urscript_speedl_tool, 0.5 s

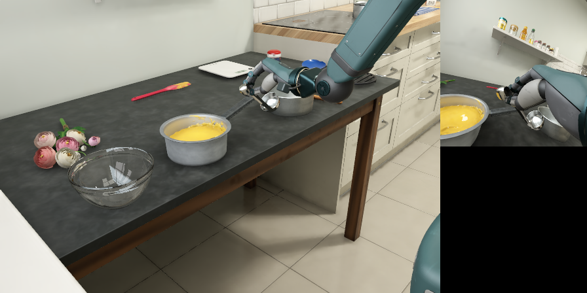R 61 307 912, -64 66 39, -16 -62 77, 0, tips 16 39 124, 24 52 125, 6 52 125. Camera 1247, -2 45 89, 100 3 0

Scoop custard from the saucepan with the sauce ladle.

speedl(in_tool([0.117, 0.064, -0.055, 0.00, 0.49, 0.47]), a=5)
rq_move(255)
set_thumb([0.000, 0.000, 0.000])
set_index([0.000, 0.000, 0.000])
set_middle([0.000, 0.000, 0.000])
